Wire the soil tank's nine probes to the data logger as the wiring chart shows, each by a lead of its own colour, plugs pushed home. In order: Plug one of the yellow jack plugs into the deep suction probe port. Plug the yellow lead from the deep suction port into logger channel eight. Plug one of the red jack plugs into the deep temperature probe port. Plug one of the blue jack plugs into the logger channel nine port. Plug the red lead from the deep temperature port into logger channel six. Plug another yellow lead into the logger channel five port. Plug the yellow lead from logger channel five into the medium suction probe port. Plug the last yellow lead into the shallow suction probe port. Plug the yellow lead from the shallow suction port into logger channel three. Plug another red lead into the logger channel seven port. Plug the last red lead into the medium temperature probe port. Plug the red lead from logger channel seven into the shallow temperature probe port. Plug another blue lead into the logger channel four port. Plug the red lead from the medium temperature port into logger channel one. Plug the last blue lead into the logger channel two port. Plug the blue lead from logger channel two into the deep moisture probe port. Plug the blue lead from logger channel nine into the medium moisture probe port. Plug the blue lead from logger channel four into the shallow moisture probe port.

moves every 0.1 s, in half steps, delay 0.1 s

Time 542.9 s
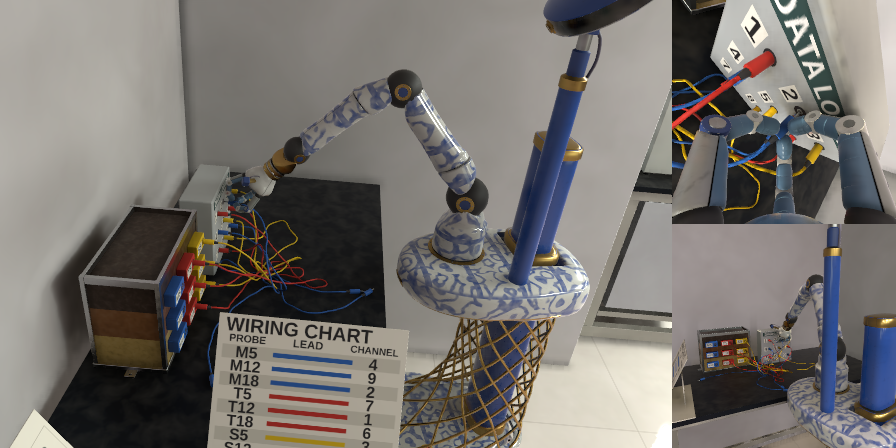C530 R441706622430572504469465588012t500486632i511507632m487508632e551611615

R494504504
R496498502
R496496500
R496496500
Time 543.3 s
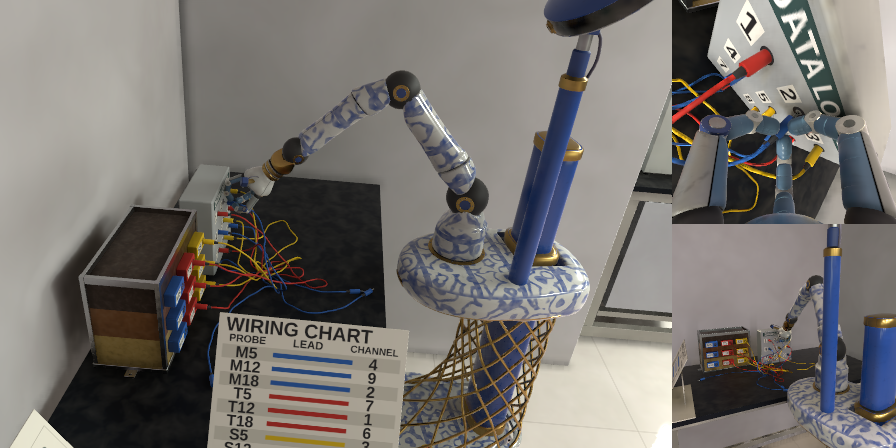C530 R440707622430572504469465588012t500486632i512507632m487507632e550612616

R496496500
Rt500502499i498498498m503497498
Rt500503498i497498497
Rm504497498
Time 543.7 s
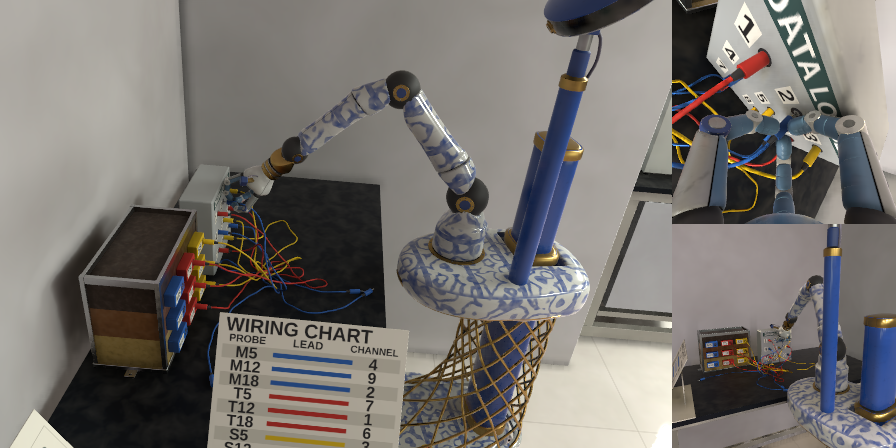C530 R440706622430572504469465588012t500486632i511506632m487507632e550612616

hold
hold
hold
hold
R498500498500500504500t500506496i497498498m507494495
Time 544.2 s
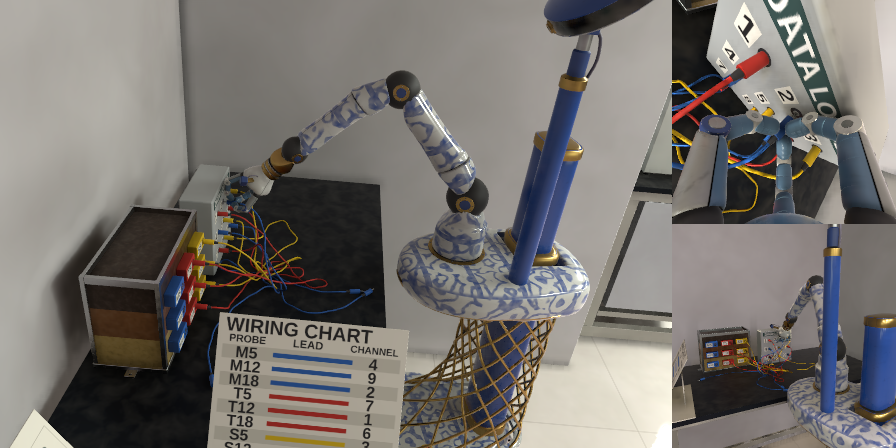C530 R440706622430572504469465588010t500486632i509505630m487507632e550612616

R496498498500500508500t500509494i493496495m511492491
R496496498500500510500t500510493i493496495m512491490
R494496500500500512500i495497497
R494498498500500512500t500510493i497499500
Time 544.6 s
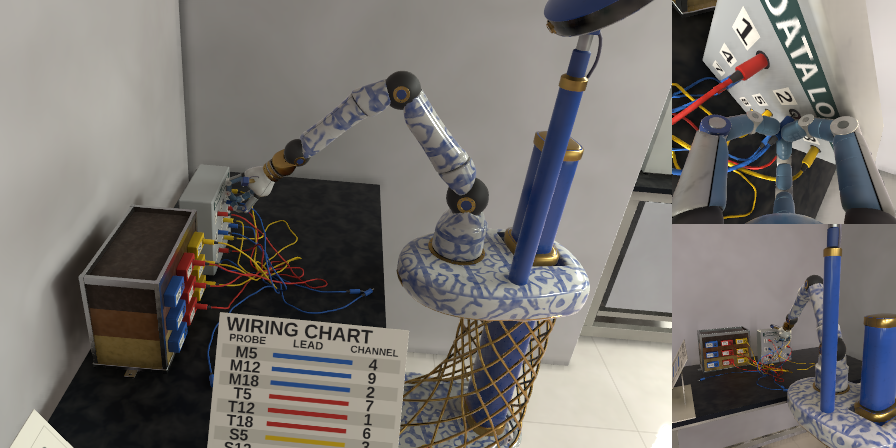C530 R440706622426568504471464588007t500486632i505503626m487507632e550612613

R494496498502500512500i499499501m513491490
R494496498502500510500
R494496498500500510500e494502478
Ri499499501m513490489e496502484
